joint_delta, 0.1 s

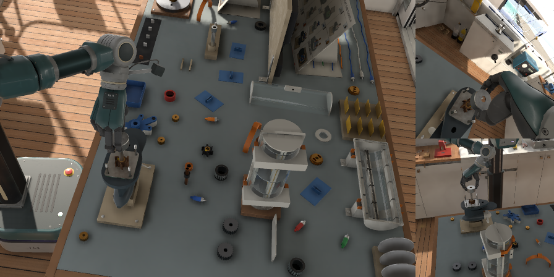R joints 113 62 -122 110 -107 105 -38, 466 -365 297, 0 -1 -100, -13 -99 1, 41, tips 15 18 124, 24 74 125, 6 74 125, -10 41 57, -21 40 52. Torso joints 831. Camera 596 -1042 1163, 9 62 -78, 100 -3 9

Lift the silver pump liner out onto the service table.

R512502511499510518490485t501525494i499487497m500488496r499501499l500500500 T501
